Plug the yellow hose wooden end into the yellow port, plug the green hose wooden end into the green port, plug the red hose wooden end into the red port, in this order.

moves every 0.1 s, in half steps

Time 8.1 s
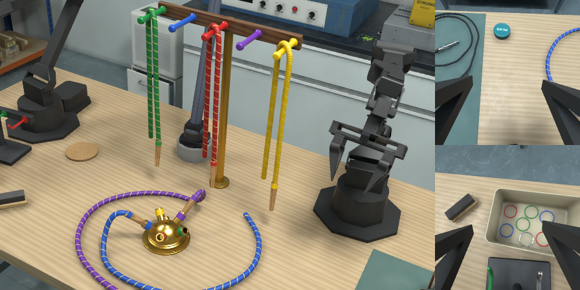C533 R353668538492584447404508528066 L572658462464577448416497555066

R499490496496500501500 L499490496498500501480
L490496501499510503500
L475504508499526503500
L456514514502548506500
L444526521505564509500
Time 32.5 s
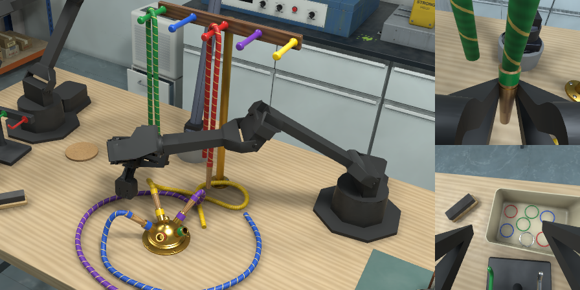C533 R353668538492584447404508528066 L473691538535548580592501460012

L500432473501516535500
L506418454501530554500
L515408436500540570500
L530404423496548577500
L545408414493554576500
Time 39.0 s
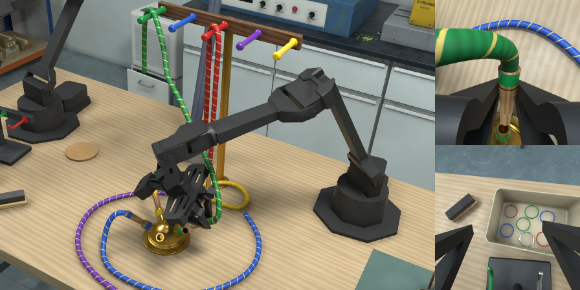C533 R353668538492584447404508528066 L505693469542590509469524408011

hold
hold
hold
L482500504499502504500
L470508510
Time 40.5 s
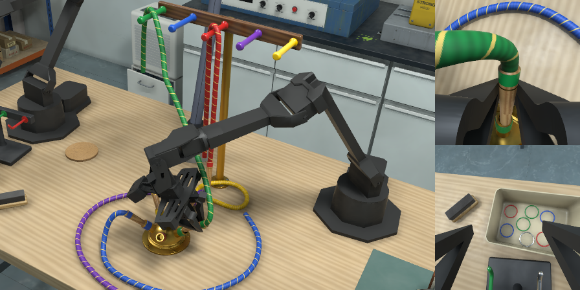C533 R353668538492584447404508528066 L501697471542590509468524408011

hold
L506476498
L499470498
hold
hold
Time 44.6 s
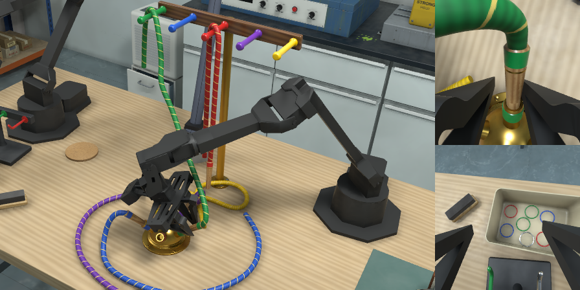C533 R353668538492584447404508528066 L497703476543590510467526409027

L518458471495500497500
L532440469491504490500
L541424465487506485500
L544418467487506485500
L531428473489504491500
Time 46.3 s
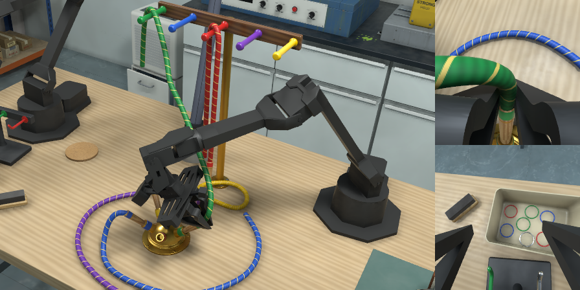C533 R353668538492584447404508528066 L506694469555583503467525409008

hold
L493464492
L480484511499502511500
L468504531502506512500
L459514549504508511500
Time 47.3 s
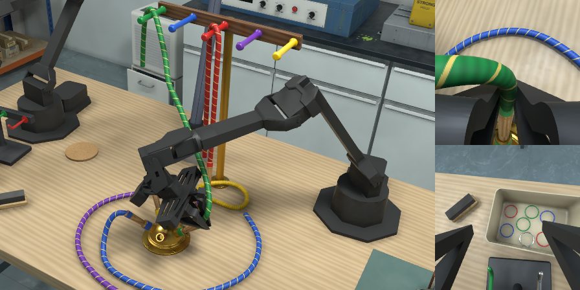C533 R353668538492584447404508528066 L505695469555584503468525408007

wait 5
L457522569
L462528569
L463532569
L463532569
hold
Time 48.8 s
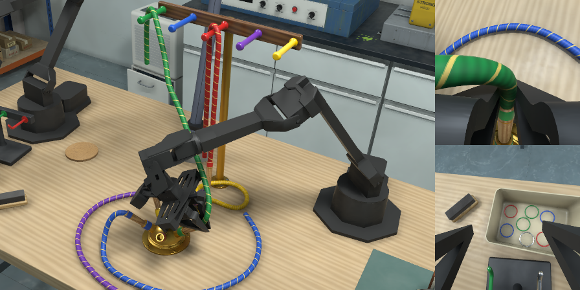C533 R353668538492584447404508528066 L505697470554584503467525409007

L479488526502506508500
L491466497497502505500
L494460489497500505500
hold
hold
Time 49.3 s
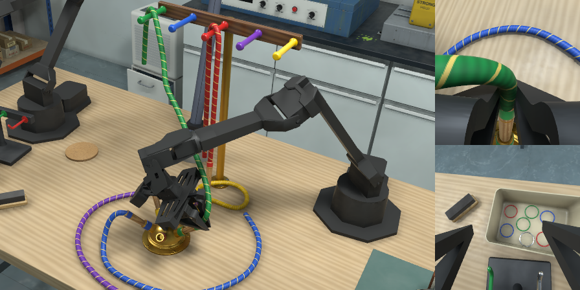C533 R353668538492584447404508528066 L505696470555584503467525409007

hold
hold
hold
hold
hold
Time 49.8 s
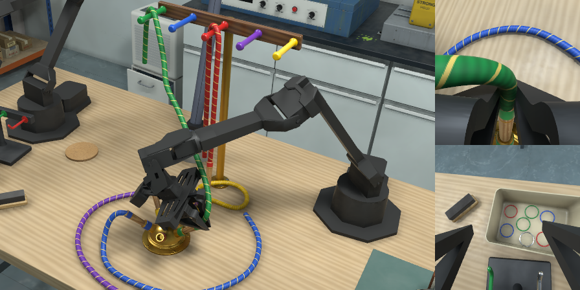C533 R353668538492584447404508528066 L505696470555583503467525409007

hold
hold
hold
hold
hold
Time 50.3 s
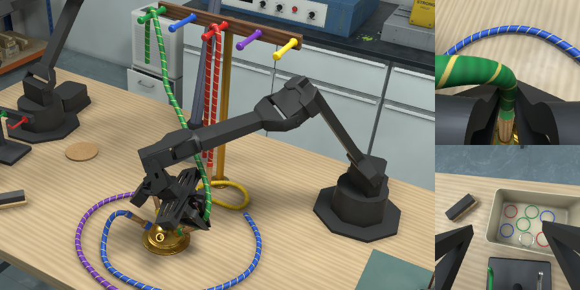C533 R353668538492584447404508528066 L505696470555583503467525409007

hold
hold
hold
hold
hold
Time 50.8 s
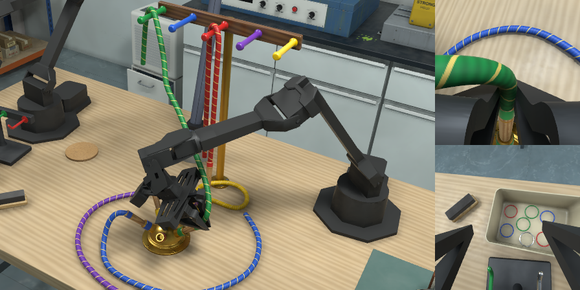C533 R353668538492584447404508528066 L505696470555583503467525409007

hold
hold
hold
hold
hold
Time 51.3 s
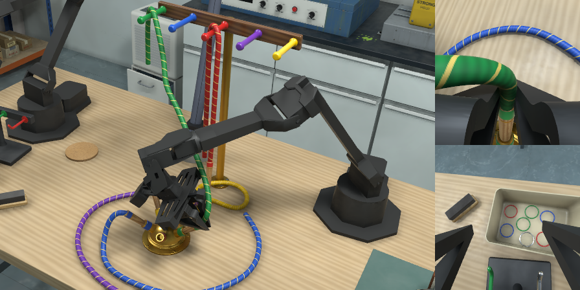C533 R353668538492584447404508528066 L505696470555583503467525409007

hold
hold
hold
hold
hold
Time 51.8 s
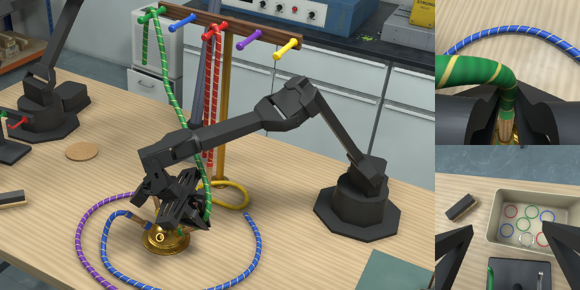C533 R353668538492584447404508528066 L505696470555583503467525409007

hold
hold
hold
hold
hold
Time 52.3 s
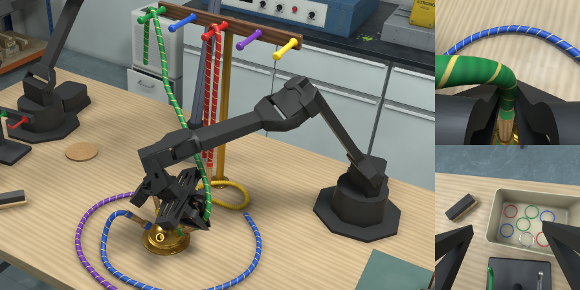C533 R353668538492584447404508528066 L505696470555583503467525409007

hold
hold
L494470489496500508539
hold
hold
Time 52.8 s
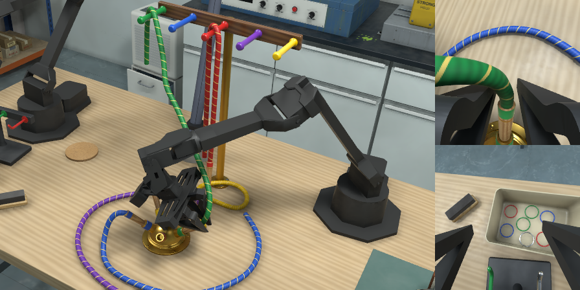C533 R353668538492584447404508528066 L505696470555583503467525409023

hold
hold
L495472491
hold
L483456493
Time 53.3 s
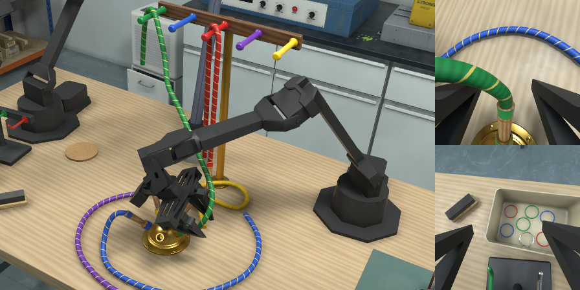C533 R353668538492584447404508528066 L505696470555583503467525409046

L465434497499498509500
L446414496498488513500
L434412496498474520500
L437422495497456528500
L451436493499438536500
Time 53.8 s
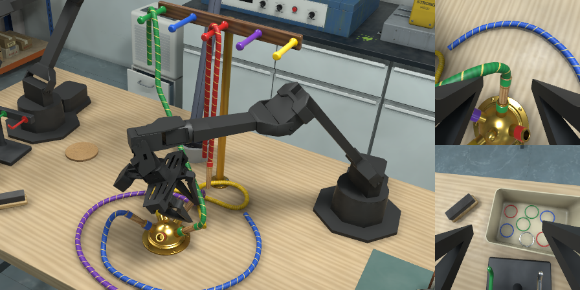C533 R353668538492584447404508528066 L496684470548588508476521405046

L468448487504426537500
L479452486508418537500
L489438487512416536500
L497432490515416533500
L504430494519416527500
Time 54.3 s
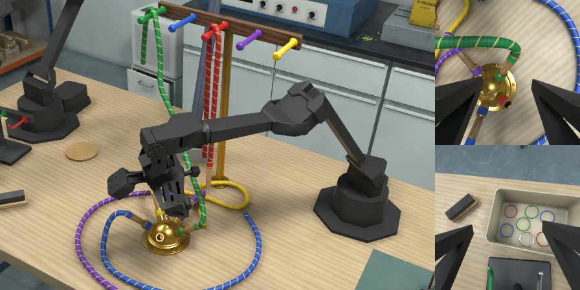C533 R353668538492584447404508528066 L491680468520593531525526407046

L510430499524416522500
L517428501529418518500
L524428503534420514500
L533428506537420511500
L542432512540422508500
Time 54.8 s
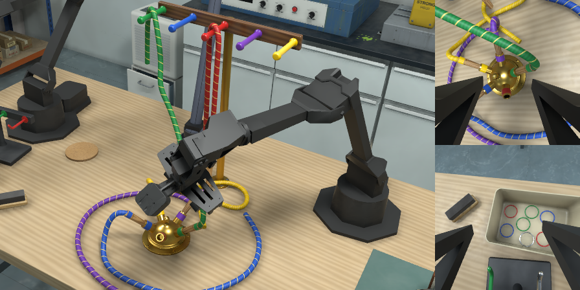C533 R353668538492584447404508528066 L495672468490584553568545442046

L549436520544424507500
L555442528548426505500
L561452539551428502500
L567464550555430501500
L570478568559434500500
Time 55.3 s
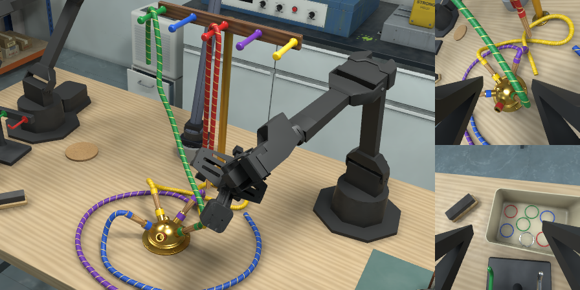C533 R353668538492584447404508528066 L506665473461564566585553499046

L570494586561434501500
L562512606561438499500
L547532624556442497500
L521554628547446489500
L494572624538448481500
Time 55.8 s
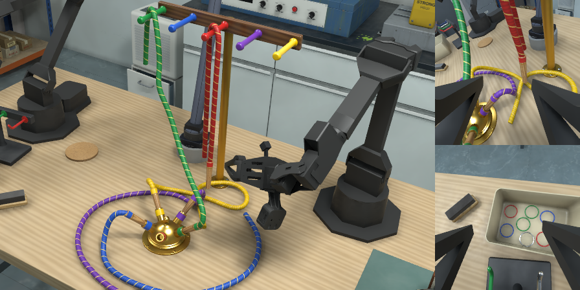C533 R353668538492584447404508528066 L517671493435540565576538553046

L475574605527458479500
L468564576517468480500
L472542543508480485500
L481520519
hold
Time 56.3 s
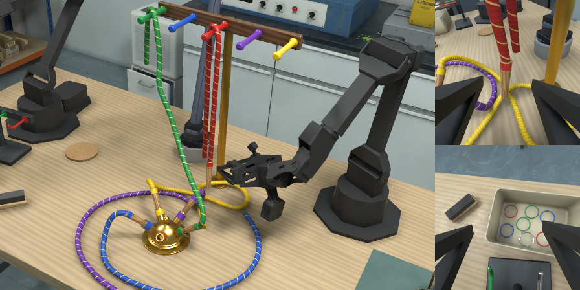C533 R353668538492584447404508528066 L513683508428541556568522570046

hold
L477508507499502504500
L459518516499504504500
L444530527497506505500
L438530531497506505500
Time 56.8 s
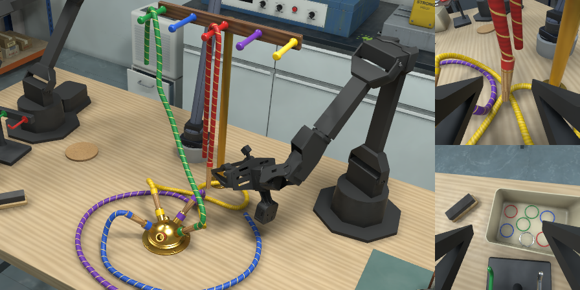C533 R353668538492584447404508528066 L509687510429542556568521570046

L444526529
L453518524
L464506514
hold
hold
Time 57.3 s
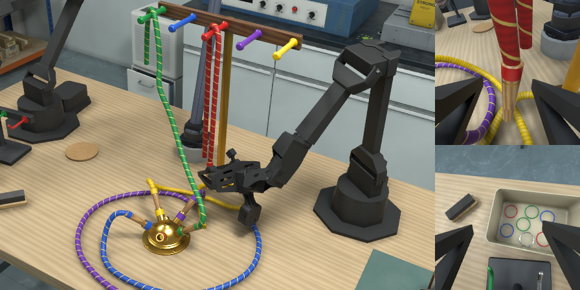C533 R353668538492584447404508528066 L502693515430542558569522569046

hold
L497484505499500504460
L505482509501500502460
L506480511501500502460
L506478506499502504466
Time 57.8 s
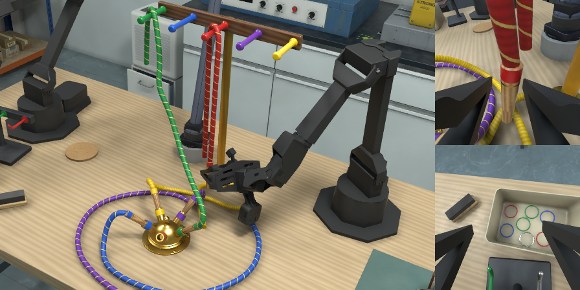C533 R353668538492584447404508528066 L502692515430542557569521569029

L510466497491512511500
L518450486481524519500
L531436471465538528500
L536430461453548536500
L541436457444558541500
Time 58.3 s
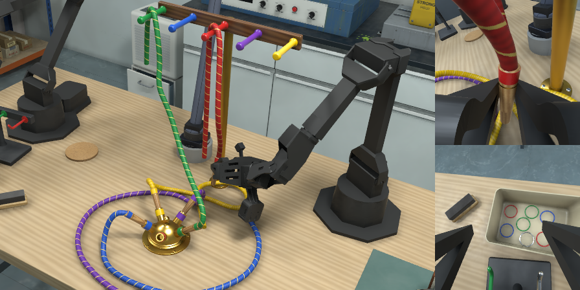C533 R353668538492584447404508528066 L508686513436544563577536553012

L543442457442562540500
L541452453441564538500
L538458448440564536500
L534462443440566534500
L533462439442568534500
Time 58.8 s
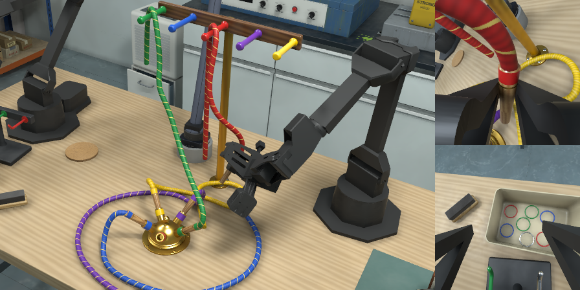C533 R353668538492584447404508528066 L516680505454556569576565498012

L531462433441568532500
L529466427442570529500
L525470420444570529500
L520474418447570526500
L514476415449572523500
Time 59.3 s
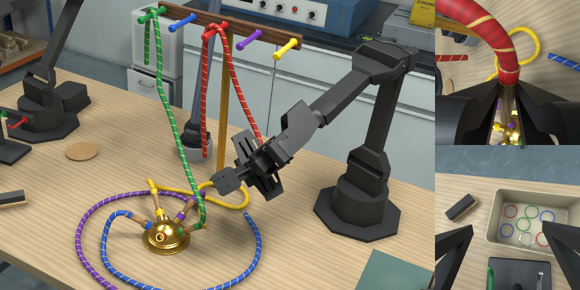C533 R353668538492584447404508528066 L522676492474574562546566441012

L509476413450574521500
L501474413450576521500
L494476411451576518500
L483478415452576515500
L471482419454578515500
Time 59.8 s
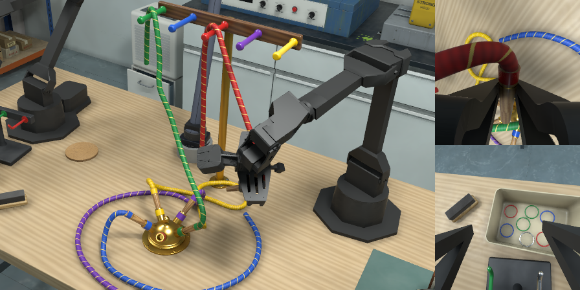C533 R353668538492584447404508528066 L524673477490588547503547412012

L458488423456580512500
L449494426458582512500
L441500429459582509500
L432504432458584507500
L423510437458582507500
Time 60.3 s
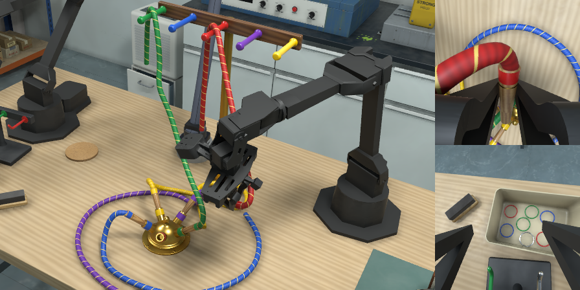C533 R353668538492584447404508528066 L515674462504598520445519419012

L412514442458584505500
L404518451459584505500
L398524459459584503500
L393528470458584501500
L389530482456584502500
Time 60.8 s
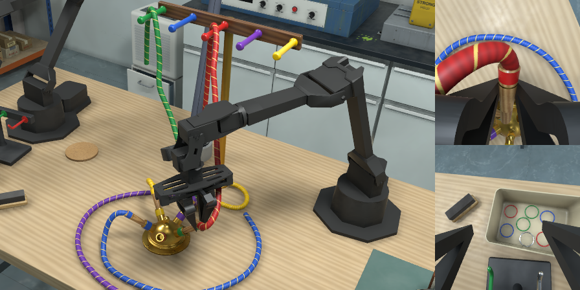C533 R353668538492584447404508528066 L498681453507599491408503461012

L382534494458584499500
L382538505458582499500
L404542515465570497500
L432540518474552498500
L460524513485530499500
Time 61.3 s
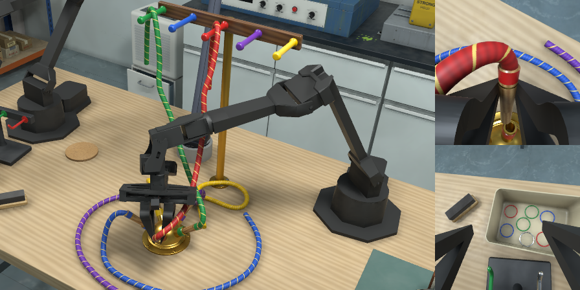C533 R353668538492584447404508528066 L479692454499594466401503511012

hold
L494498500496506501500
hold
hold
hold
